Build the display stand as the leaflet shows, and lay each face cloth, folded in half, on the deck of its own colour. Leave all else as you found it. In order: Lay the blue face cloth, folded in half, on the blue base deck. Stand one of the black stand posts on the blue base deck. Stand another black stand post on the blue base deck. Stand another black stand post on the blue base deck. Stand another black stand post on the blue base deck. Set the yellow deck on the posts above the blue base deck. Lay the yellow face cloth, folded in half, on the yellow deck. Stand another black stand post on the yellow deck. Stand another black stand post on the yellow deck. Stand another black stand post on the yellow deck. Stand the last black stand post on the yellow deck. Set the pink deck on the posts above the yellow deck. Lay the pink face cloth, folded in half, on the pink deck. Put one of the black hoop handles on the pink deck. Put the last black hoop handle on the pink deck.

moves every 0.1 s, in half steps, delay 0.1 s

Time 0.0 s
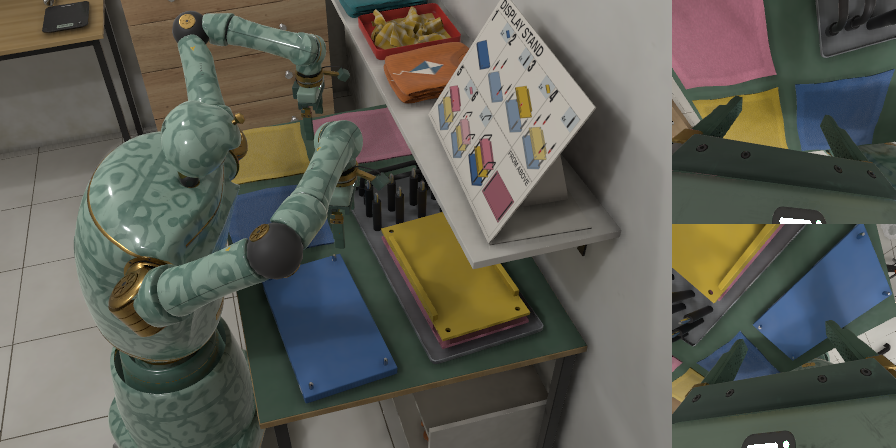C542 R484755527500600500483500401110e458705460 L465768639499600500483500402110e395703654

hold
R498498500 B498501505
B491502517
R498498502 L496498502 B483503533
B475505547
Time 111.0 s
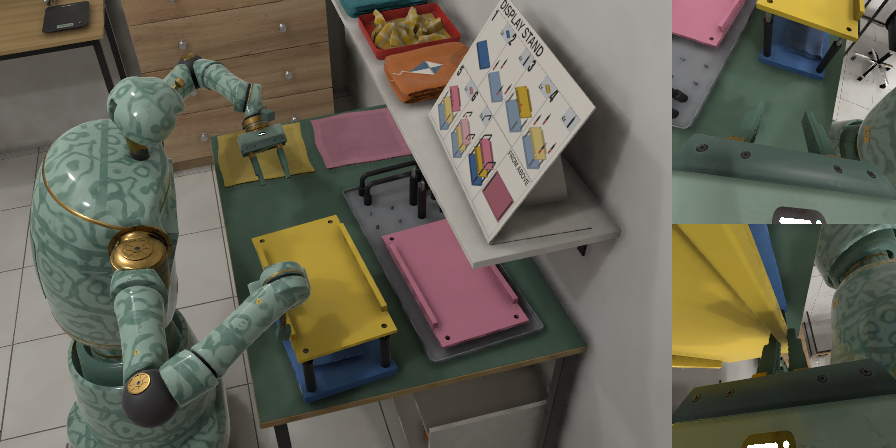C542 R447771501478572566406501467012e405742417 L441775591528567431408499462053e381748685

R500504500
R498504500
R498502498
R500500498
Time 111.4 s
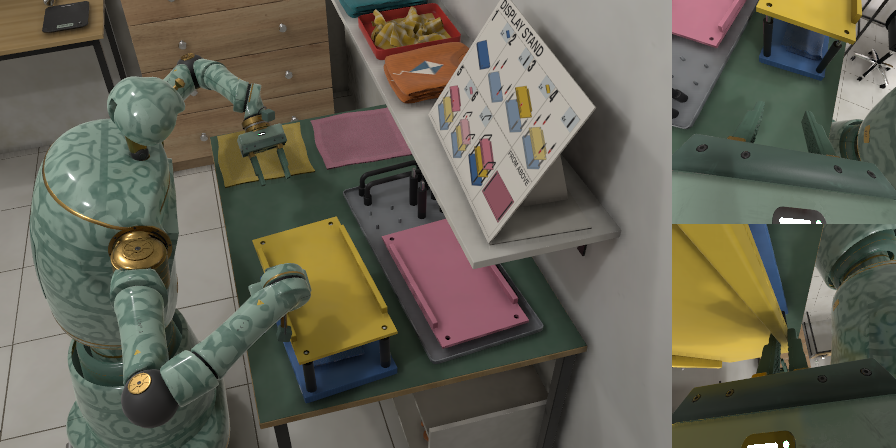C542 R447772501478572566406501467012e405742417 L441775591528567431408499462053e381748685

R500500500
hold
hold
hold
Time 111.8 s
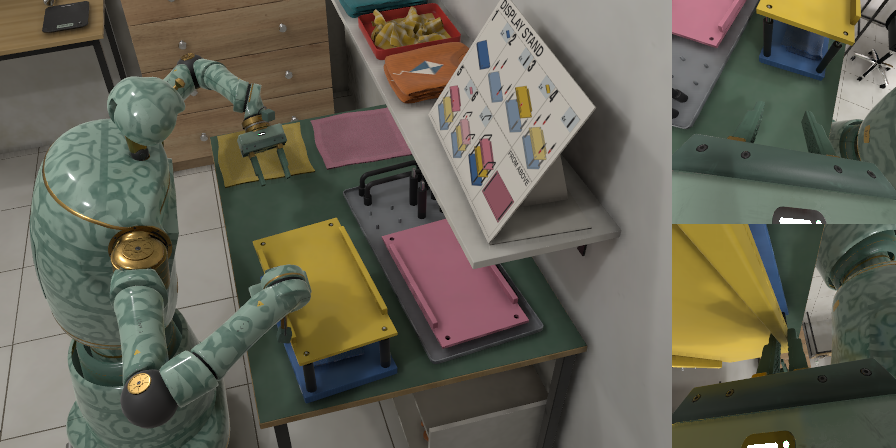C542 R447773501478572566406501467012e405742417 L441775591528567431408499462053e381748685

R498498500
R500500500
R500504500
R498506500
R498506500
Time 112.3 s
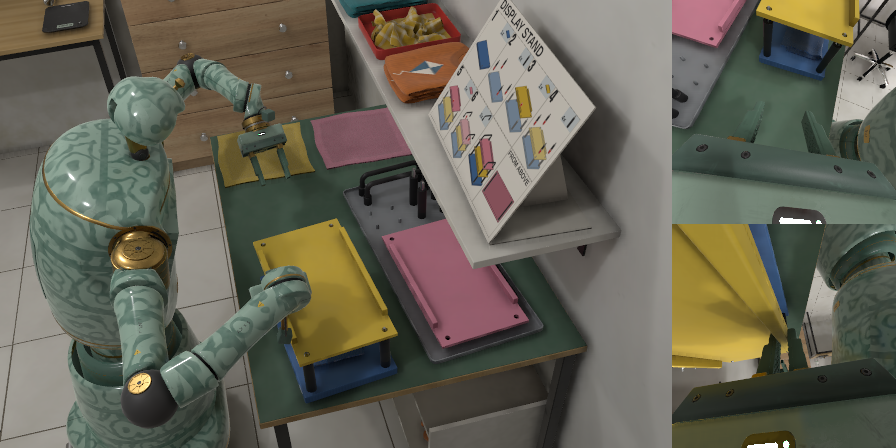C542 R447774501478572566406501467012e405742417 L441775591528567431408499462053e381748685

R500504500
R500504500
R500506500
R498506500
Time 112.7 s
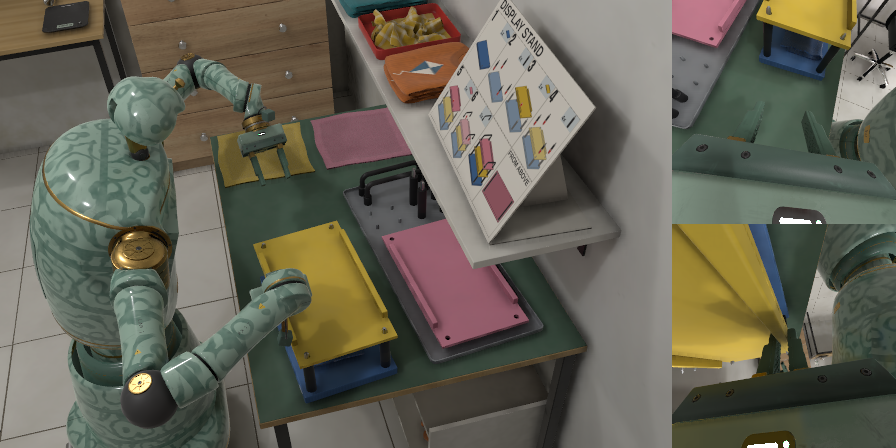C542 R447776501478572566406501467012e405743417 L441775591528567431408499462053e381748685

R498504500
hold
R500500500
R500498500502500500500
hold
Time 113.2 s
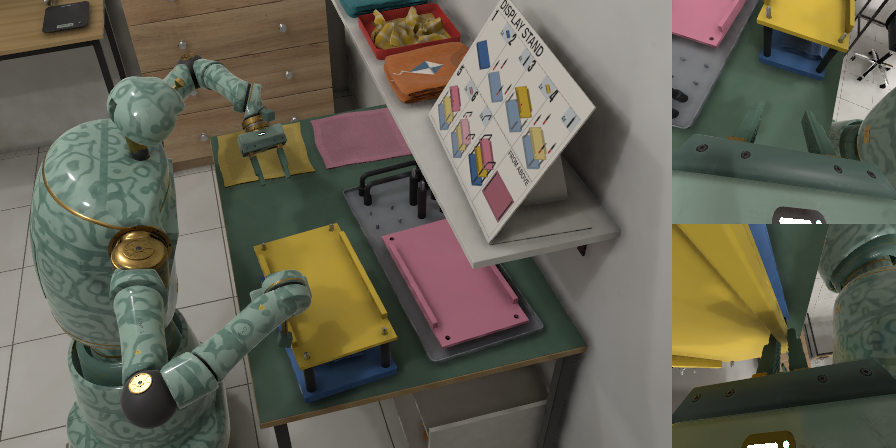C542 R447777501478573565406501467012e405743417 L441775591528567431408499462053e381748685

hold
R498500500500500500528
hold
hold
hold
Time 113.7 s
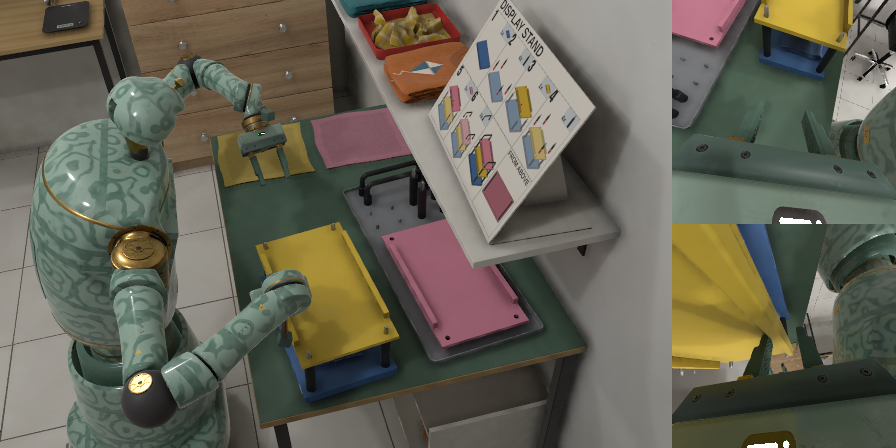C542 R446777501478573565406501467040e405743417 L441775591528567431408499462053e381748685

hold
hold
R500500500
L500500502
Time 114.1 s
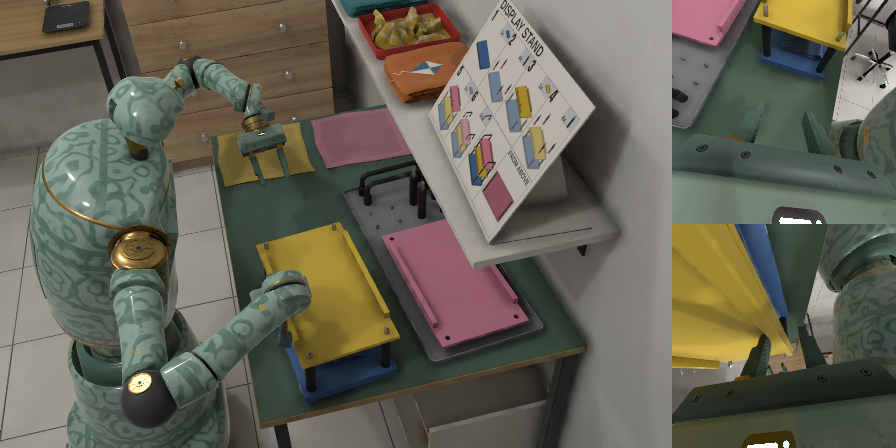C542 R446777501478572565406501467040e405743417 L441775591528567431408499462053e381748685

R500496500 L500500502500502500500
R498490500 L498500502
R500486498 L496502504502500500500
R500480496 L497504510504500502500
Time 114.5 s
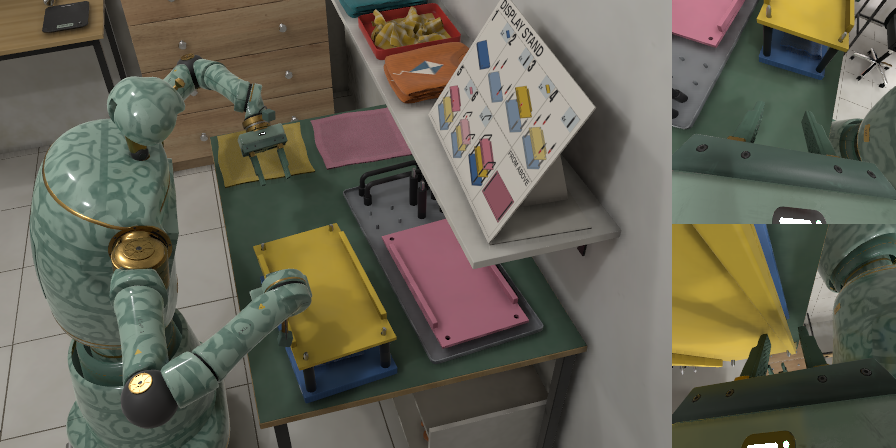C542 R447776501478573565406501467040e405743417 L441775592527567431407499462053e381749686

R501470494 L496506519508502503500
R503460492 L493512527512504503500
R504456498 L492516533515504504500
R503458510498500500503 L492516537517504506500
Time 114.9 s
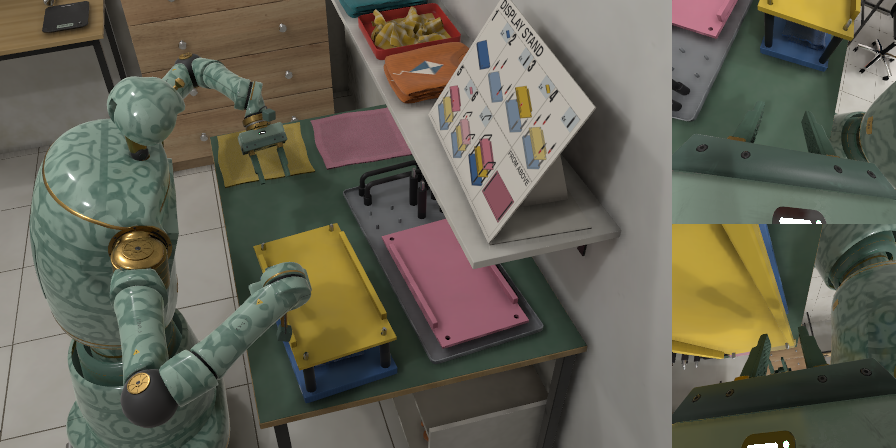C542 R447770500478573565406501467040e405742417 L440777596525571434407500464053e380748686

R502472536492502499500 L493518541519504504500
R501484560485504496500 L491518543519506504500
R501490576483504496500e582494533 L491518543519506506500
R501494582483504496503e590486544 L491518543519504506500
